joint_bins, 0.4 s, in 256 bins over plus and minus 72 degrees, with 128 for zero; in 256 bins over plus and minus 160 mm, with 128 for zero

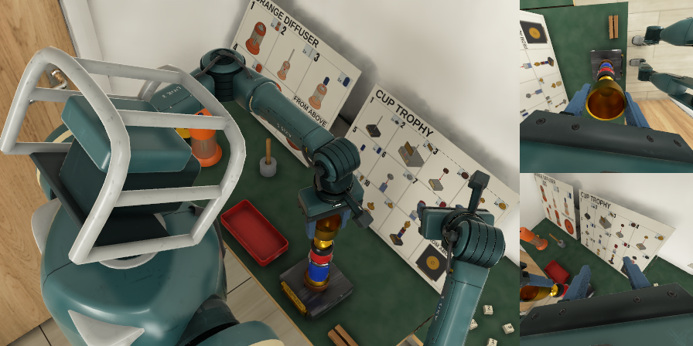R joints 47 26 -25 100 -117 84 -14, 558 -107 1115, 42 60 -68, 82 -58 0, 59. L joints 84 19 -85 104 -95 94 -17, 396 12 1038, 0 0 -100, -98 20 0, 56. Torso joints 480. Base. Camera -41 -436 2021, 32 51 -80, 84 -54 0

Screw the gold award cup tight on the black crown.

128 128 128 128 128 128 128 136 130 128 126 129 129 127 45 108 128 128 128 128
